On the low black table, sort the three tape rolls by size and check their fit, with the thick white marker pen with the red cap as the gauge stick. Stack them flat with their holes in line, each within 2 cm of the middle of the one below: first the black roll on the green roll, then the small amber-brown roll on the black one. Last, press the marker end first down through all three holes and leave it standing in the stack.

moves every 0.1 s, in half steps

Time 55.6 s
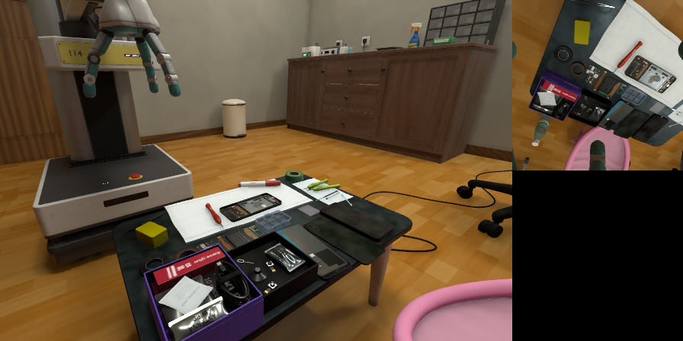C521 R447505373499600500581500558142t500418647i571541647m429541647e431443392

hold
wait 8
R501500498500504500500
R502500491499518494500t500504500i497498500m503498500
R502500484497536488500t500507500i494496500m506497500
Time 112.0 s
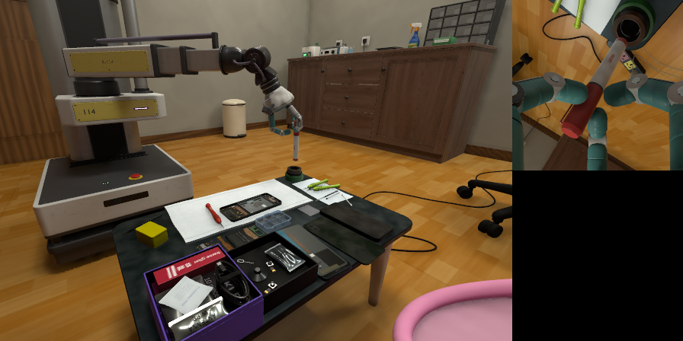C521 R530543450547588504452522585018t500482632i513507631m484509633e477489454

R500548500e503542500
R500554500e506546499
R500556500e507544500
R500554500e506544499
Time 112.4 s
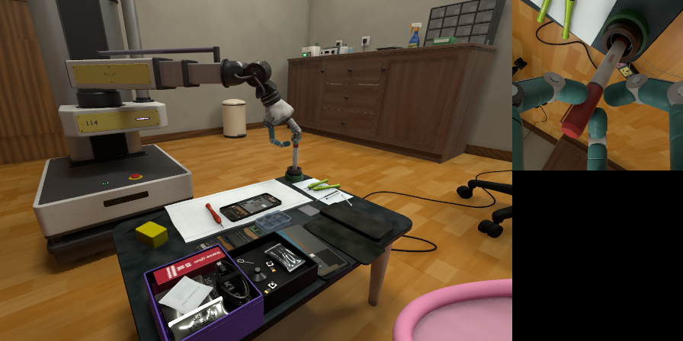C521 R530553450546589504452521585018t500482632i513507631m484509633e478499454

R500544500e497544500
R500528500e493532500
hold
hold
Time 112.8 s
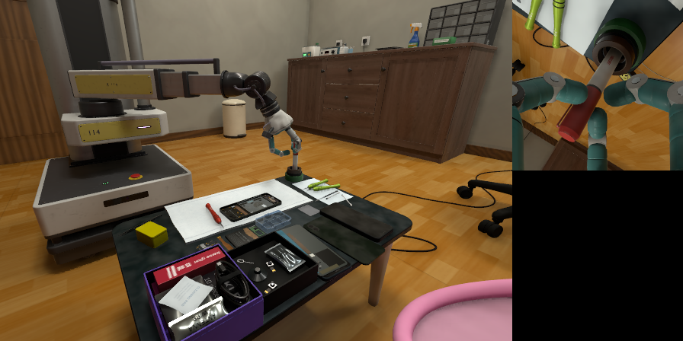C521 R530559450547588504452522585018t500482632i513507631m484509633e477505454

hold
hold
Rt500501499
Rt500501500m501499500
Rt500499500m499500500
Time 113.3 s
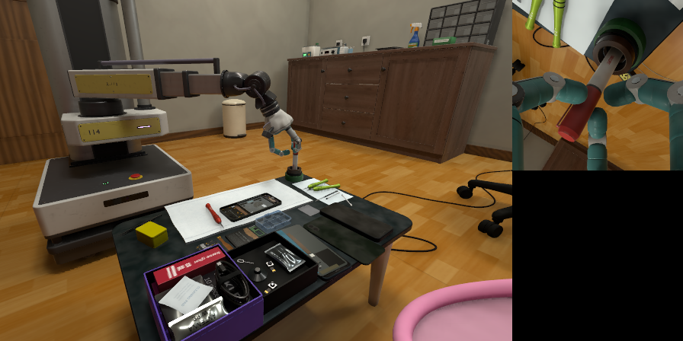C521 R530559450547588504452522585018t500482632i513507631m484509633e477505453

Ri501501500
Rt500499500m498501500
Rt500498500i503502500m498502500
Rt500495500i506504501m495503500
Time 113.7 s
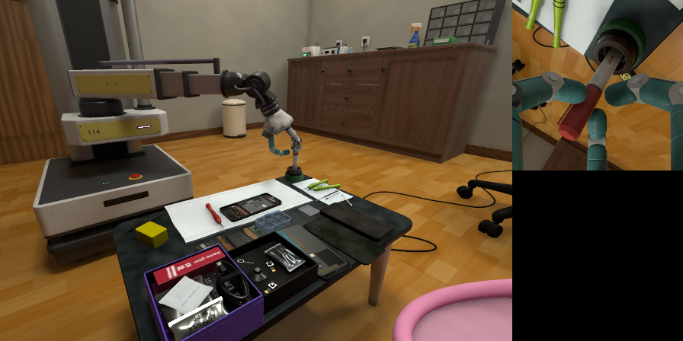C521 R530559450547588504452522585021t500481633i514508631m483509633e477505453

Rt500494500i507504501m495503499
Rt500496500
Ri503502501
hold
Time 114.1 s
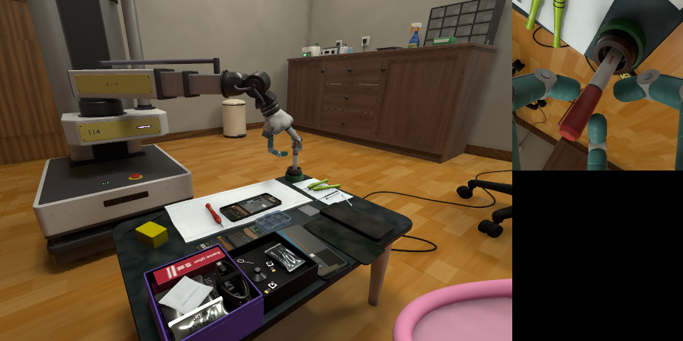C521 R530559450547588504452522585033t500475633i521512632m478512632e477505453

hold
R496500499t500499500i501501500
R480500497t500496500i504503500m497502500
R461500495t500492501i507504501m494504501
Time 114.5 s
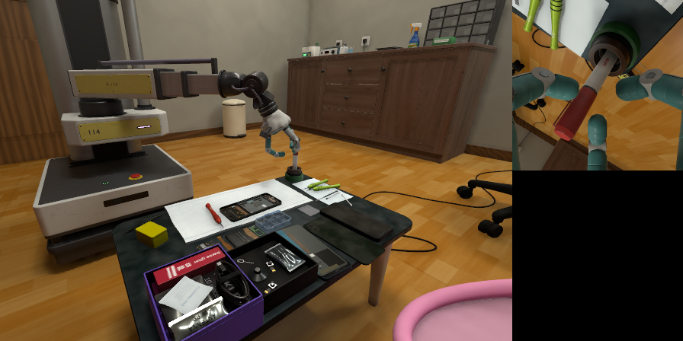C521 R527559450547588504452522585038t500473633i523514632m477513632e475505453

R441500495m494504501
R428500495
R424500495i502501501
R426500494
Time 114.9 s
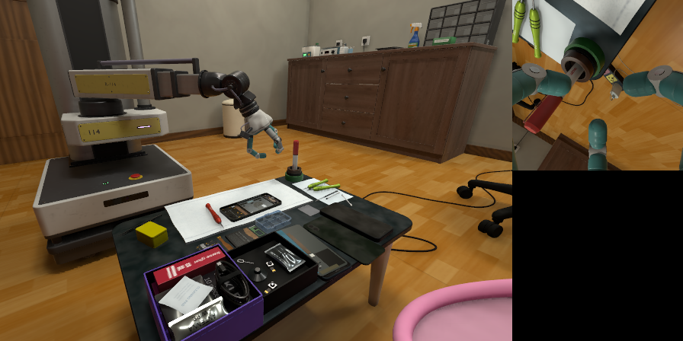C521 R512559449548588504452522585049t500467634i528516634m472516633e461505453

R435500493
R446500494
R470502497
hold
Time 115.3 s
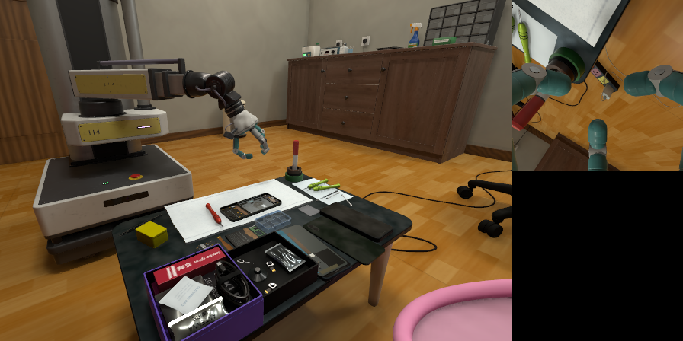C521 R503559448548588504452522585050t500467634i528516634m472516633e450505453

R500500500
hold
hold
hold
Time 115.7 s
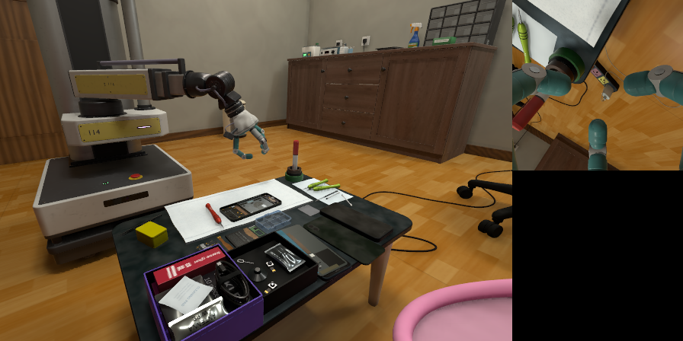C521 R503559448548588504452522585050t500467634i528516634m472516633e450505453

hold
hold
hold
hold
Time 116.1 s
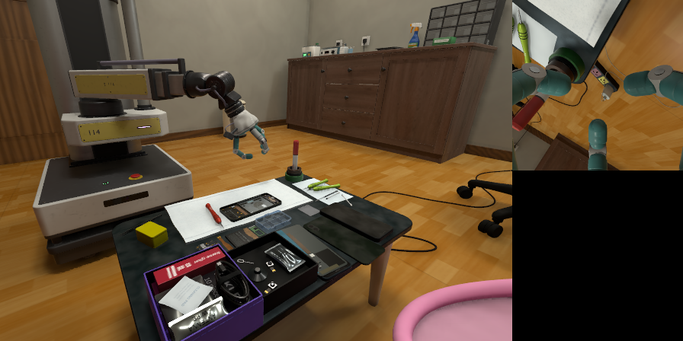C521 R503559448548588504452522585050t500467634i528516634m472516633e450505453

done
